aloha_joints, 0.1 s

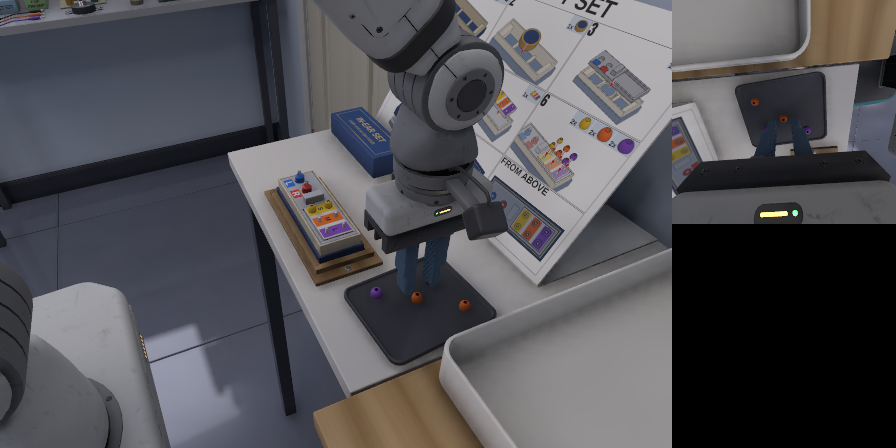R joints 5 13 125 1 42 88, 464 -33 40, 0 1 -100, -100 7 0, 20. Torso joints 344. Camera 225 -323 417, 34 69 -64, 89 -46 -2
[0.085, 0.235, 2.178, 0.011, 0.726, 1.543, 0.18, 0.344]

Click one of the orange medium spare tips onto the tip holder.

[0.087, 0.245, 2.181, 0.003, 0.712, 1.547, 0.18, 0.344]
